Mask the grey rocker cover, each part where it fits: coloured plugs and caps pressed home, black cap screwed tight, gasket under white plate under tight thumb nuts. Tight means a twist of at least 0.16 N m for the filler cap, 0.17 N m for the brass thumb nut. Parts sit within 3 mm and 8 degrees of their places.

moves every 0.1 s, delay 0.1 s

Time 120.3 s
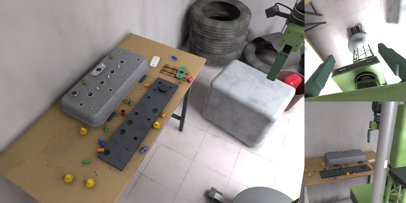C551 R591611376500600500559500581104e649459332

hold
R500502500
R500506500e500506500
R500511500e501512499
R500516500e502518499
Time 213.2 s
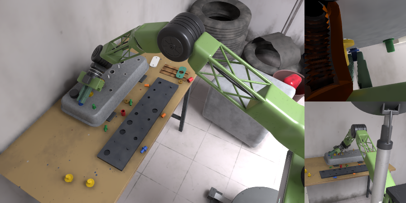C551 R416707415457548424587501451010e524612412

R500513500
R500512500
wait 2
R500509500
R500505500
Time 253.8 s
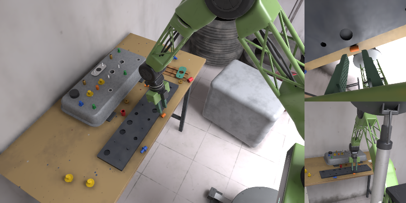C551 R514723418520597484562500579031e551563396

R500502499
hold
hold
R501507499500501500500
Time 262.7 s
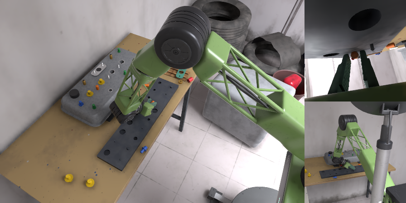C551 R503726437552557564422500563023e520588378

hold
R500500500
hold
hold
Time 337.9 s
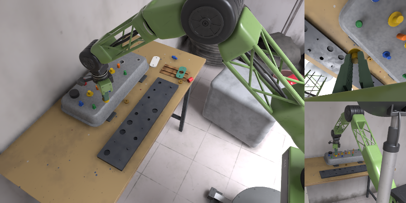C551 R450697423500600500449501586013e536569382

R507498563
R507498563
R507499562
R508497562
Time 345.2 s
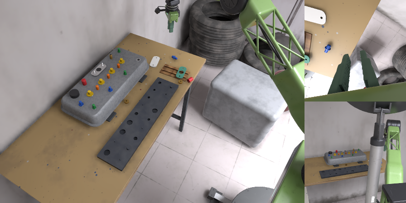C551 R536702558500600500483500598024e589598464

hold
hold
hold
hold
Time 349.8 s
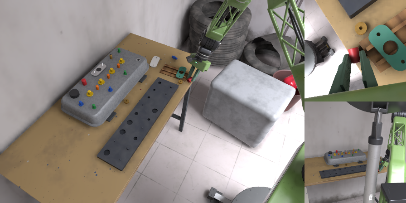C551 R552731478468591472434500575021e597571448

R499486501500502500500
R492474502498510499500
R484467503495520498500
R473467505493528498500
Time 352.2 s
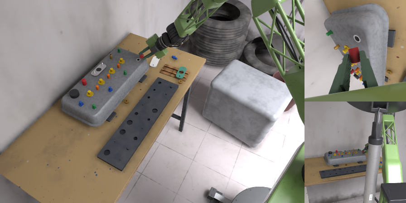C551 R480700493425565512552570451021e573569430

R466492507477525512500
R465491508477524513500
R465491508476524514500
R463492508476523515500
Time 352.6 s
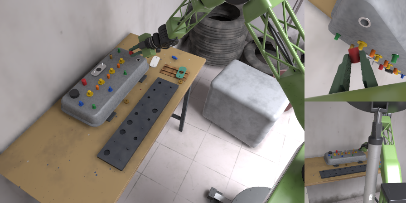C551 R465696497419556520516552416021e566574429

R461490508476521515500
R460492508477519514500
R461495508479517513500
R467503506483514512500
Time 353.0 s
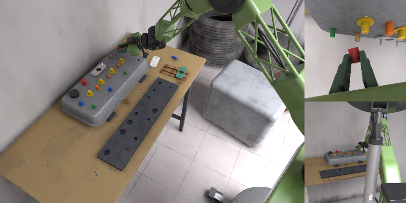C551 R448693500416547526480519404021e558580427

R476510505487510509500
R487513503493505505500
R496510501497502502500
R500505500
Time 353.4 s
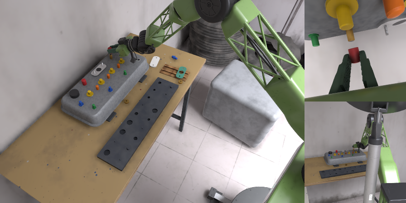C551 R440697502414542530467500405021e553587428

hold
R500500500
hold
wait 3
R500502500501500501500
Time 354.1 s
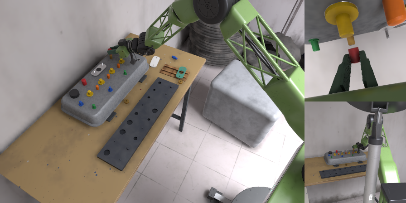C551 R440698502414542530467500406021e552587429

R500503500
R500505500
R501505500
R500506500
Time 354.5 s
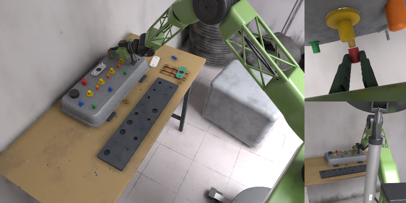C551 R440699502414541530467500406021e552589429

R500506500
R500505500
R500505500
R500505500
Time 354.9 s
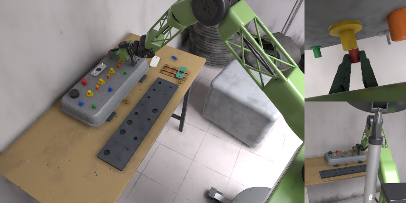C551 R440702502414541530467500406021e551590430

R500506500
R500506500
R500505500
R500505500
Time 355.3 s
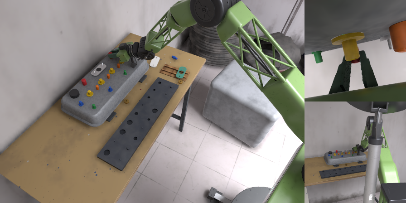C551 R440704502414541530467500406021e551592430

R500505501
R500505501
R500503500
hold
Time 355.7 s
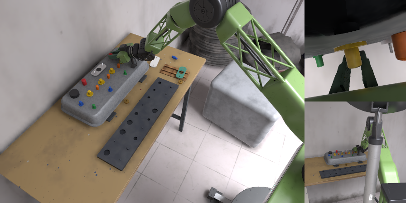C551 R440705502414541530467500406021e550593431

hold
R500505500
R500508500
R500511500
R500513500
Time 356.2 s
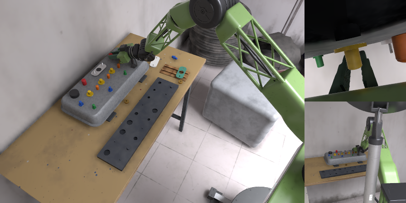C551 R440706502413540530467500406021e550593431

R500514500
R500515500
hold
hold
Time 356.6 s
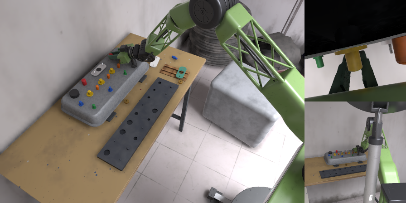C551 R440706502413539531467501406021e550594431

R500511500
R500507500
R501504500
R501502500
R501501500
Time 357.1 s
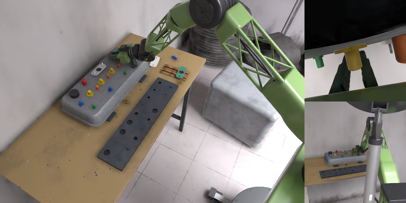C551 R440706502414540530467500406021e550593431

R501501500500500499510
R501501500500500499509
hold
hold
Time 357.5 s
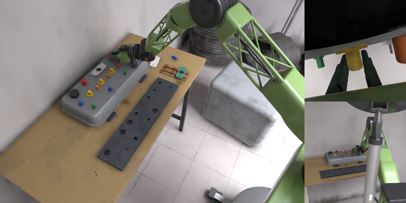C551 R440706502414541530467500406030e550593431

hold
hold
R500494500
R502487500
R509476501499500500500
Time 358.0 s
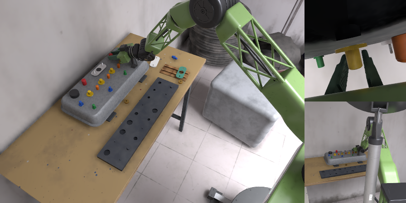C551 R440704502414541530467500406030e551591430

R518472503499501499497
R536481506499502498500
R551497508498503498495
R560508511498503497500
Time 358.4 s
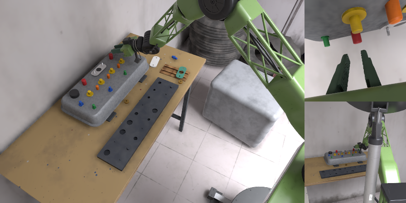C551 R451696503415543531465500406025e560581430

R561511511498504496497
R560512510498504495500
R560512510498505495500
R561512510497505495500
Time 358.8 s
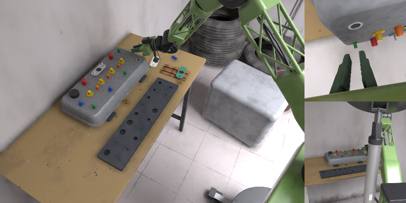C551 R477700508420548535460499409020e573574435

R560512510497505495500
R560512511497506495500
R560513511498506495500
R561513510498505495500
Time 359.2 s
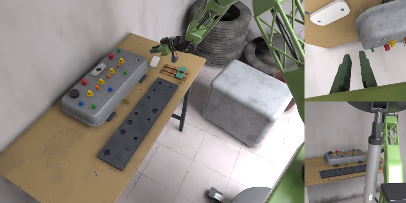C551 R503705512426555539452498412020e585570440

R561512510498505495500
R560511510498505496500
R558513510498505496500
R549520508498504496500
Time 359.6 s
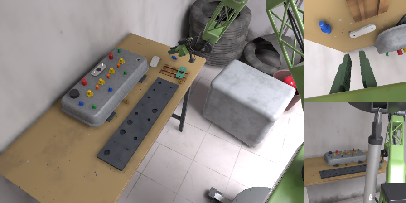C551 R529710517433560543445499416020e598568446

R535526507498503497500
R514529508499503498500
R498525508
R491518506500501499500
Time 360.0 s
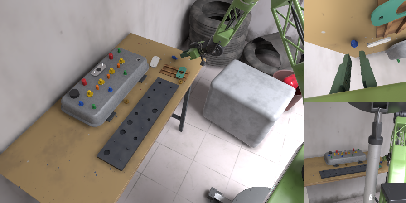C551 R541721520437564545442500419020e599575453

R493510505
R496504502
hold
hold
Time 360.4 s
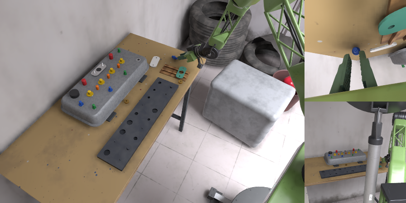C551 R538725522438564545441500419020e597577454

hold
R495505503
R491509506
R489512507
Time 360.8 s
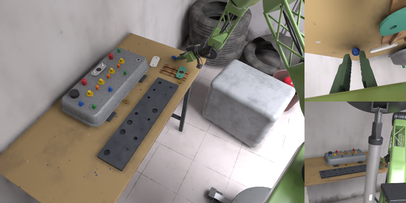C551 R537727523438564545441500419020e596579455

R491510507
R493508505
R495506504
R497502502
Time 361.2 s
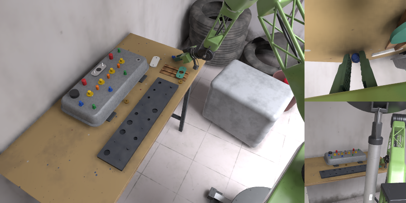C551 R533730525438564545441500419020e594583456

hold
hold
R500500500499500500481
hold
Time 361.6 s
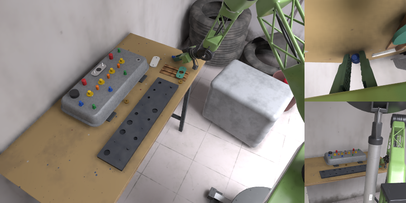C551 R533730525438564545441500419017e593583457

hold
hold
hold
hold
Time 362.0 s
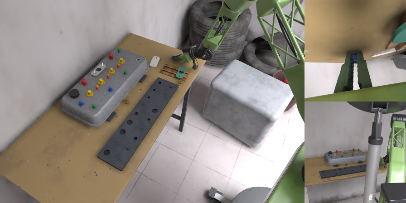C551 R533730525438564545441499419010e594583457

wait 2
R500494500
R499488500501498499500
R496482498505490495500
R492481496509482490500
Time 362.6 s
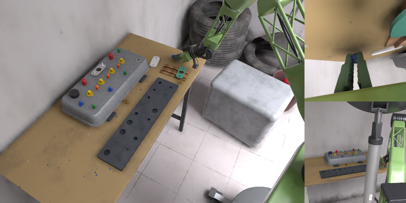C551 R533727525437565544444501417010e595580455

R487481493513476486500
R484483492515473485500
R483487491516471486500
R483490491516470486500
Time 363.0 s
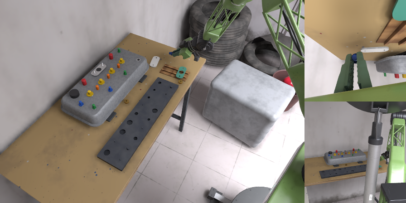C551 R527719522437570534479527406010e594575450

R483491491516469487500
R483492492516469489500
R484494492516468490500
R484494491516468491500
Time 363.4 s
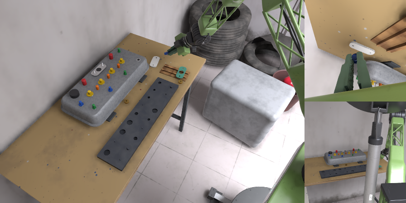C551 R520716519437574523528549417010e592573447

R485493491516468492500
R486494492516468493500
R486495492515467494500
R486494492515467495500
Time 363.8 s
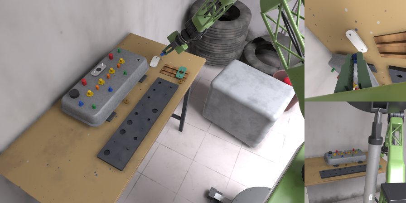C551 R514713515438578511566559454010e589574446

R487494493515467496500
R487494492515467497500
R486494492515467498500
R486494492515466499500
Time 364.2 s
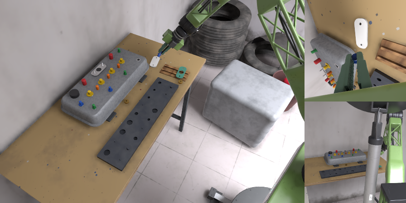C551 R508711512440580498580560505010e587575446

R487494492514466501500
R487494492514466502500
R486494492514466503500
R486494492513466503500
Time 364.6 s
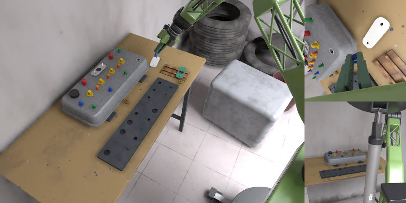C551 R502708508443581486564554555010e583578446

R486494492512467504500
R486492492513467506500
R485492492513466508500
R485493492512466508500
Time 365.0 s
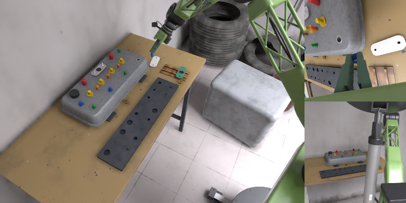C551 R496705505447581475523542588010e579581447

R485493492511466509500
R484492491511466510500
R483492491511467511500
R481493490510468512500
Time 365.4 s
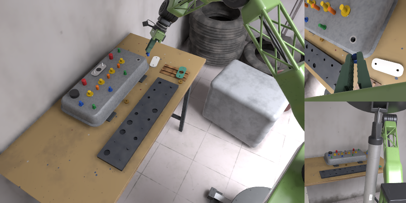C551 R489702501452580463472526592010e574586447

R481494490509470512500
R481497491507472511500
R484502492506477510500
R489508495504483508500
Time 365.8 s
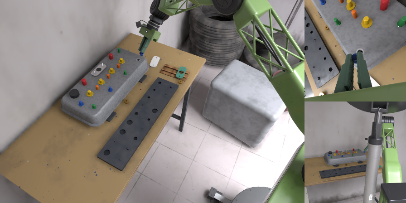C551 R481700497458577453432507573010e568593448

R495509497503490505500
R498510499501496503500
R499506500500499501500
hold
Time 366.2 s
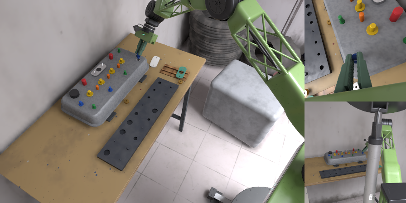C551 R479704496459576450423500564010e566597449

hold
hold
hold
R500501499
R500502499501500501500
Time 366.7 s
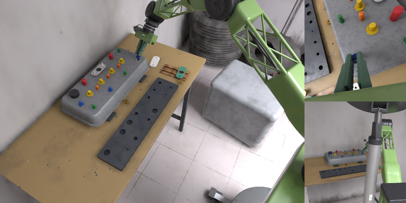C551 R479704496459576450423500564010e566597449

R500504499
R501505499
R500506500
R500505500
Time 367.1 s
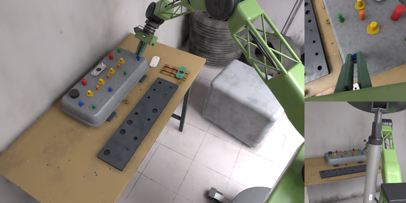C551 R479706495458576451423499564010e566597449

R500505500
R500506500
R500508500
R500508500
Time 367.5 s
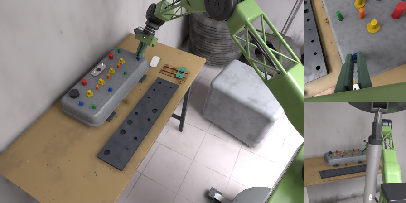C551 R479707496458576451423499564010e566598450

R500506500
hold
hold
R500509500
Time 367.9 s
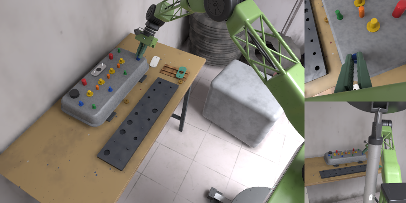C551 R479708496458576450423499564010e566599450

R500512499
R500514499
R500514499
R500515500
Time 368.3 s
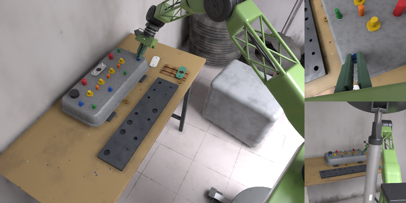C551 R479709496458576450423498564010e566600450

R500516500
hold
hold
R500511499
R501507500
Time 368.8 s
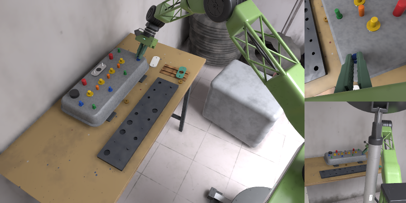C551 R479709496457575450423499564010e566600450

R501503500
R501501500
hold
R501500500500500499510
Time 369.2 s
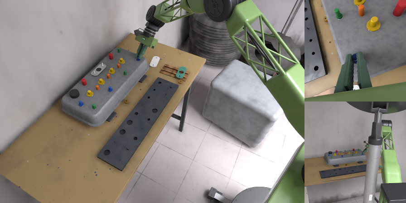C551 R479709496458576451423499564010e566599450

hold
hold
hold
hold
hold
